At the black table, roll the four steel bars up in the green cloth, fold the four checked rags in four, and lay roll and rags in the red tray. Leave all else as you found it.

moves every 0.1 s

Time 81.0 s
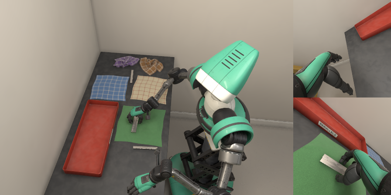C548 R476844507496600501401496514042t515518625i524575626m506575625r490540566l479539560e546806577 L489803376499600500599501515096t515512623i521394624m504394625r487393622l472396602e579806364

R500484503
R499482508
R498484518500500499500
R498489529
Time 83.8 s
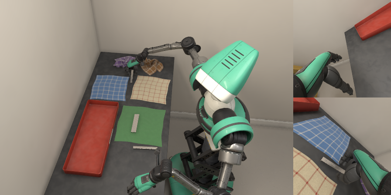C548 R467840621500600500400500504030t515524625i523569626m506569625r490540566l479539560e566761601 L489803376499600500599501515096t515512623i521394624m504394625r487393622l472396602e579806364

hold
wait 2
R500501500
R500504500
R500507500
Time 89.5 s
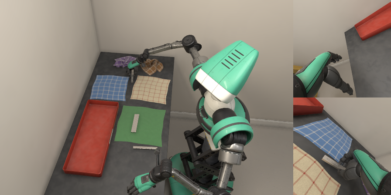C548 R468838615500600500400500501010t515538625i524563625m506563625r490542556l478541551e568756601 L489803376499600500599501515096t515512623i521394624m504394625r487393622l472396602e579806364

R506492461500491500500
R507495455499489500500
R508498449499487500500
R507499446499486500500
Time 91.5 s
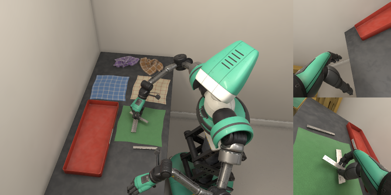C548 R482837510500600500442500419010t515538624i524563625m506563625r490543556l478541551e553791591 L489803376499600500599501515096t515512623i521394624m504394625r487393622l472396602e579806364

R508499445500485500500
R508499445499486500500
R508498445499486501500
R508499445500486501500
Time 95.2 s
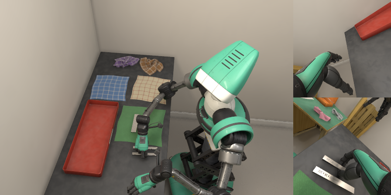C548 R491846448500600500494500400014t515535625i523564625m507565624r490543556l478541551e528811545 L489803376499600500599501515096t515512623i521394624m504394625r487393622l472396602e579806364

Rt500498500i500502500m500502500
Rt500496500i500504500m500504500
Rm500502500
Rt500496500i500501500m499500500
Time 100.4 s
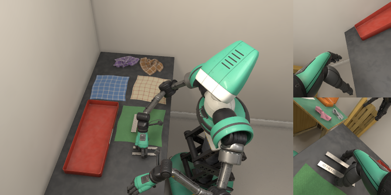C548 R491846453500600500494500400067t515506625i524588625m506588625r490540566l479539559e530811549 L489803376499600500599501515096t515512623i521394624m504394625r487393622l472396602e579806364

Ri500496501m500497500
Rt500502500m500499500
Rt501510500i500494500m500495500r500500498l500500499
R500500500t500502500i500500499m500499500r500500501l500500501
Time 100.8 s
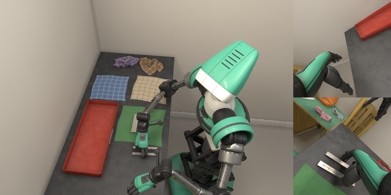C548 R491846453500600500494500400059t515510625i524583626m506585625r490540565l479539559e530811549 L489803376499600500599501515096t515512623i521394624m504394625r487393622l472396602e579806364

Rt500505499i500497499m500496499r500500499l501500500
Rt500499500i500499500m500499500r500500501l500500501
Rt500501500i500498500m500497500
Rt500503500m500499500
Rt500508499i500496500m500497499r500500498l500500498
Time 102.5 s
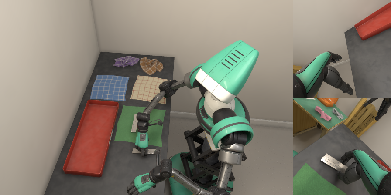C548 R491846453500600500494500400028t515529623i523571625m506572624r491540562l479540556e530811549 L489803376499600500599501515096t515512623i521394624m504394625r487393622l472396602e579806364

Rt499490502l500500502
Rt500490501i501500500
Rt500497500r499500502l500500502
Rt500501500
hold
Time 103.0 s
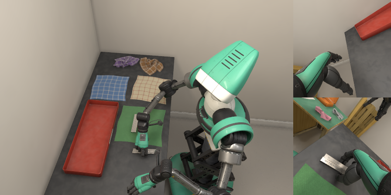C548 R491846453500600500494500400037t515520625i524572625m506572626r490540566l479539559e530811549 L489803376499600500599501515096t515512623i521394624m504394625r487393622l472396602e579806364

Ri499500500
Rt500501500
hold
R500501500m501499500
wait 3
Rt500506500i500495500m499499500
hold
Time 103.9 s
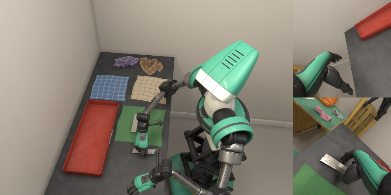C548 R491847453500600500494500400033t515524625i523571626m506572626r490540566l479539560e530811549 L489803376499600500599501515096t515512623i521394624m504394625r487393622l472396602e579806364

Rt500506500i501500500
Rt500506500
Rt501512497i499493499m500494498r500500499l500500499
R500501500t502524492i498486497m500487496r500500497l500500497
Rt504533486i498481495m499482493l501500497
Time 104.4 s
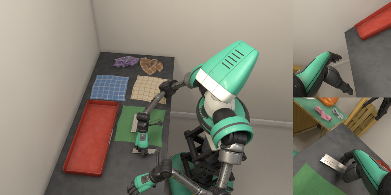C548 R491847453500600500494500400027t515528624i524569626m506570625r490540564l478539558e530811549 L489803376499600500599501515096t515512623i521394624m504394625r487393622l472396602e579806364

Rr500500497l501501497
Rt504533486i498482494m499483493r500500497
Rr500500497l501501498
Rr500500497l500500498
Rr500501497l500500498
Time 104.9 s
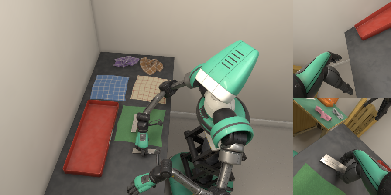C548 R491847453500600500494500400026t515528624i524569625m506569625r490540560l479540554e530811549 L489803376499600500599501515096t515512623i521394624m504394625r487393622l472396602e579806364

Rr500501497l500500498
Rl500501498
Rr500501498l500501498
hold
Rr500501499l500501499
Rm500483494r500501499
R500500500r500502499
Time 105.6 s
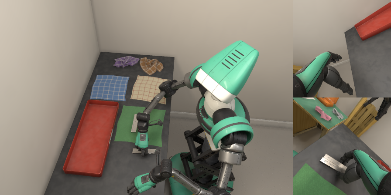C548 R491847453500600500494500400026t515528624i524569625m506569625r490542556l478542551e530811549 L489803376499600500599501515096t515512623i521394624m504394625r487393622l472396602e579806364

R500499500
R500497500
R500496500
R500494500
R501492500
R501492500m499483493
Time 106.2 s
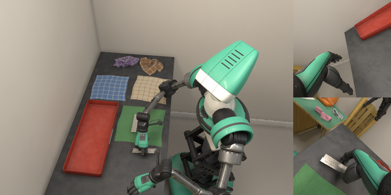C548 R491845453500600500494500400026t515528624i524569625m506569625r490543556l478542551e529811549 L489803376499600500599501515096t515512623i521394624m504394625r487393622l472396602e579806364

R500494500
R500495500
hold
hold
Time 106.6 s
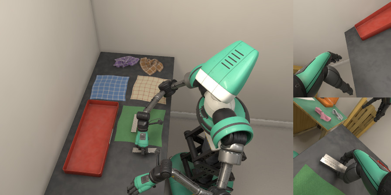C548 R492844453500600500494500400026t515528624i524569625m506569625r490543556l478542551e529810549 L489803376499600500599501515096t515512623i521394624m504394625r487393622l472396602e579806364

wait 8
R500498500
hold
hold
hold
hold
hold
hold
hold
Rt503533486
hold
hold
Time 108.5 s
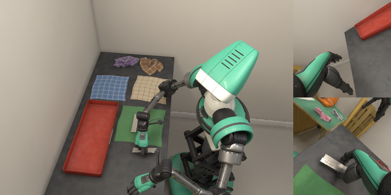C548 R491844453500600500494500400026t514528624i524569625m506569625r490543556l478542551e529810549 L489803376499600500599501515096t515512623i521394624m504394625r487393622l472396602e579806364

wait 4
R500496501t504533486
R500494502500501500500
R499490504500502500500
R498488506500504500500
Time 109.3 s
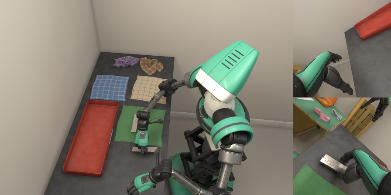C548 R491842454500600500493500400026t514528624i524569625m506569625r490543556l478542551e529810550 L489803376499600500599501515096t515512623i521394624m504394625r487393622l472396602e579806364

R497487509500507500500
R497489512500510500500
R496492516500513500500
R495495519499516500500
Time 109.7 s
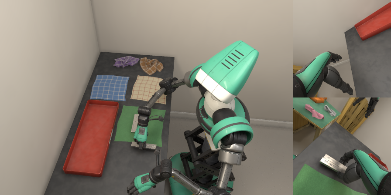C548 R489838459500600500477500403026t514528624i524568625m506569625r490543556l478542551e530809554 L489803376499600500599501515096t515512623i521394624m504394625r487393622l472396602e579806364

R494497520499519500500
R494498521500520500500
R494498522501520500500
R494499522500519500500e508497517
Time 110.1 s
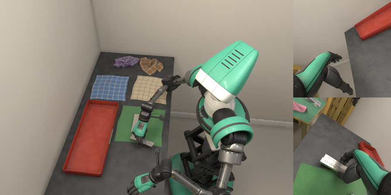C548 R487838468500600500452500412026t514528624i524568625m506569625r490543556l478542551e534810561 L489803376499600500599501515096t515512623i521394624m504394625r487393622l472396602e579806364

R494499521500519500500
R494498521500519500500
R494498522500520500500
R494498522500520500500
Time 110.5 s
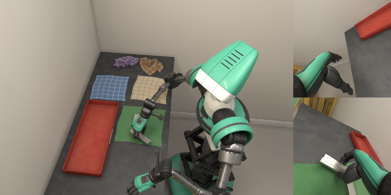C548 R484838476500600499430500429026t514528624i524568625m506569625r490543556l478542551e538809567 L489803376499600500599501515096t515512623i521394624m504394625r487393622l472396602e579806364

R494498522500520500500
R494498521501519500500t505533486
R494499521501519500500
R494499521500520500500
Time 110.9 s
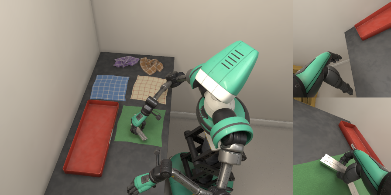C548 R482838485500600500413500450026t515528624i524569625m506569625r490543556l478542551e541809570 L489803376499600500599501515096t515512623i521394624m504394625r487393622l472396602e579806364

R494498522500520500500i497482494
R494498522500520500500
R494498522501519500500
R494498521501519500500
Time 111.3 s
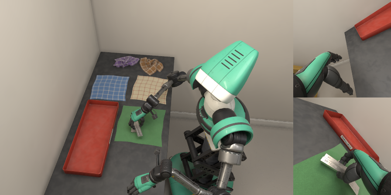C548 R479838494500600500403500475026t515528624i523569625m506569625r490543556l478542551e544810572 L489803376499600500599501515096t515512623i521394624m504394625r487393622l472396602e579806364

R494498521500520500500t503533486
R494499521500520500500
R494499520500519500500
R495499519501517500500
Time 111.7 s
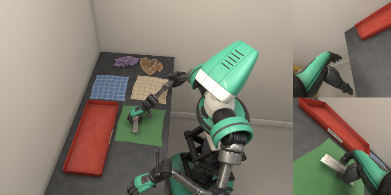C548 R477838502500600499400500502026t515528624i523569625m506569625r490543556l478542551e545810573 L489803376499600500599501515096t515512623i521394624m504394625r487393622l472396602e579806364

R496501515501513500500
R497504511501510500500
R499506505
R500506502500502500500i499482494e501498501
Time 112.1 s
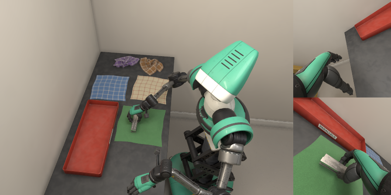C548 R476841506500600500401500514026t515528624i523569625m506569625r490543556l478542551e546811572 L489803376499600500599501515096t515512623i521394624m504394625r487393622l472396602e579806364

R500504500
R500501500t503533487
hold
R501499500
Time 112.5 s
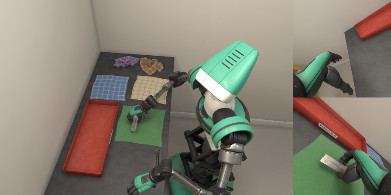C548 R476842506500600500401500514026t515528624i524568625m506569625r490543556l478542551e547811573 L489803376499600500599501515096t515512623i521394624m504394625r487393622l472396602e579806364

hold
Rt504533486
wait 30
Rt505533486
hold
hold
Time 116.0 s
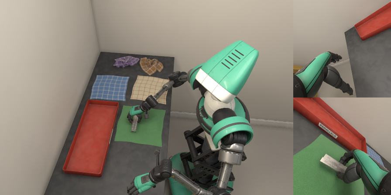C548 R476842506500600500401500514026t515528624i524568625m506569625r490543556l478542551e547811573 L489803376499600500599501515096t515512623i521394624m504394625r487393622l472396602e579806364

hold
Rt504533486
R500499500500501500500
hold
R501500500500501500500
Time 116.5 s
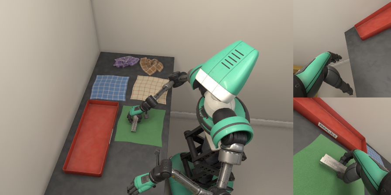C548 R476842506500600500401500515026t515528624i524568625m506569625r490543556l478542551e547811572 L489803376499600500599501515096t515512623i521394624m504394625r487393622l472396602e579806364

R501500500500501500500
R501501500
R500500500500501500500
R500499500500501500500
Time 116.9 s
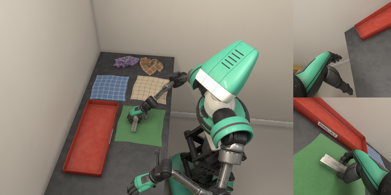C548 R476843506500600500401500516026t515528624i524568625m506569625r490543556l478542551e547811572 L489803376499600500599501515096t515512623i521394624m504394625r487393622l472396602e579806364

hold
hold
Rt502526491i498486496m500488495
Rt501509498i499495499m500496499
Rt500499500i500501500m500501500
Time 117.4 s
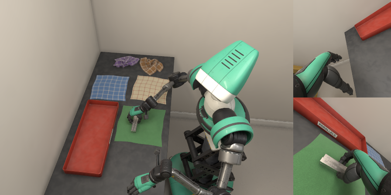C548 R476843506500600500401500516027t515527625i524569625m506569625r490543556l478542551e547812572 L489803376499600500599501515096t515512623i521394624m504394625r487393622l472396602e579806364

Rt500499500i500501500
Rt500499500i500502500m500502500
R501500500t500499500i500502500m500502500
Rt500494500i500505500m500505500r500499501l500499501
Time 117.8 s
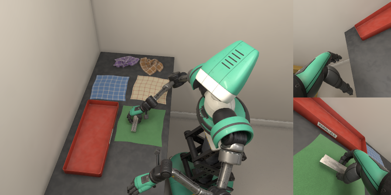C548 R476843506500600500401500516032t515525625i524571625m506572626r490543556l478542551e547811572 L489803376499600500599501515096t515512623i521394624m504394625r487393622l472396602e579806364

Rt500492500i500506500m500505500r500499502
Rt500494500i500503500m500502500r500498506l500499504
Rt500498500r500499504l501497505
Rr500499507l501498505
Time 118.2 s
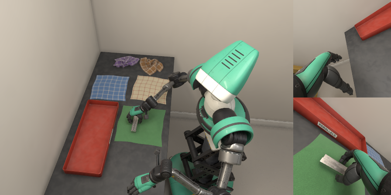C548 R476843506500600500401500516043t515518625i524576626m506576626r490541561l478540555e547811572 L489803376499600500599501515096t515512623i521394624m504394625r487393622l472396602e579806364

Rl501499504
Rr500499503
Rr500500501
Rr500500501l500500501
hold
R500498500
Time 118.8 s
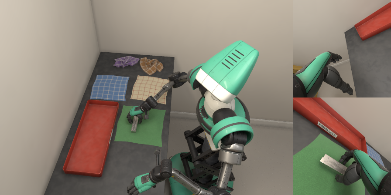C548 R476843506500600500401500516043t515518625i524576626m506575626r490540566l479539559e547811572 L489803376499600500599501515096t515512623i521394624m504394625r487393622l472396602e579806364

R500497500
R500493500
R500490500
R500486500500499500500
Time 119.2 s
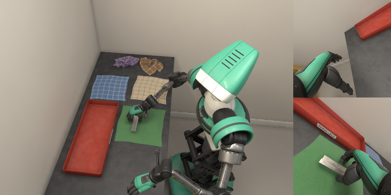C548 R476840506500600500401500516043t515518625i524576626m506575626r490540566l478539559e546811572 L489803376499600500599501515096t515512623i521394624m504394625r487393622l472396602e579806364

R499485499500497500500
R496486498500493500500
R493489496500489500500
R490492494500485500500
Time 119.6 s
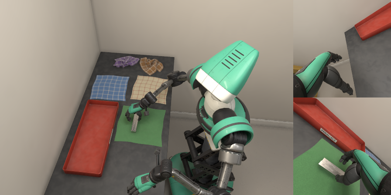C548 R474835505500600500400500505043t515518625i524576626m506575626r490540566l478539559e544809572 L489803376499600500599501515096t515512623i521394624m504394625r487393622l472396602e579806364

R489494493500483500500
R488494493500481500500
R488495493500481500500
R488495493499481501500
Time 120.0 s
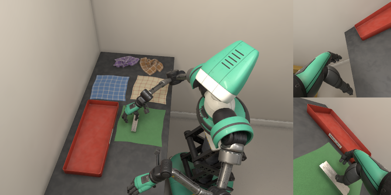C548 R469833502500600501402500480043t515518625i524576626m506575626r490540566l478539559e542807573 L489803376499600500599501515096t515512623i521394624m504394625r487393622l472396602e579806364

R488495492499481501500
R488495493500481500500
R488494492500480500500
R488495492500480500500
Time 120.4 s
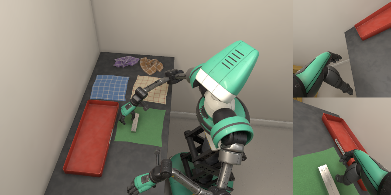C548 R464831499500600500411500454043t515518625i524576626m506575626r490540566l478539559e539804573 L489803376499600500599501515096t515512623i521394624m504394625r487393622l472396602e579806364

R488495492499481500500
R488495492499481500500
R489495493500481501500
R489495493500482501500
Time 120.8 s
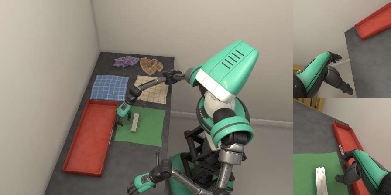C548 R459829496500600500427500432043t515518625i524576626m506575626r490540566l478539559e535803570 L489803376499600500599501515096t515512623i521394624m504394625r487393622l472396602e579806364

R490496494500483500500
R492497494500487500500
R495498497500491500500
R497498498500495500500
